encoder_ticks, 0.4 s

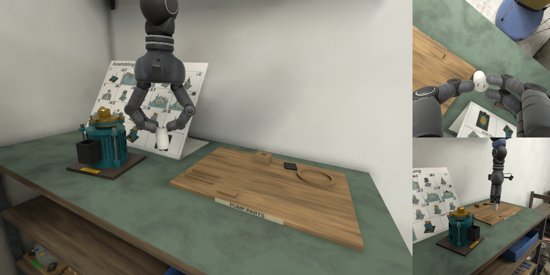R joints 90 53 -113 122 -69 -13 49, 590 -288 163, 1 2 -100, -30 95 1, 19, tips 0 -24 158, 15 18 160, -15 18 160. Torso joints 902. Base. Camera 142 -498 303, 93 20 -30, 22 -97 4
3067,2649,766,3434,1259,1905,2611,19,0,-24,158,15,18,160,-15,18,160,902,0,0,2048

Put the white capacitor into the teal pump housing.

3060,2506,795,3442,1237,1913,2778,4,0,-21,157,15,12,157,-15,15,158,901,0,0,2048
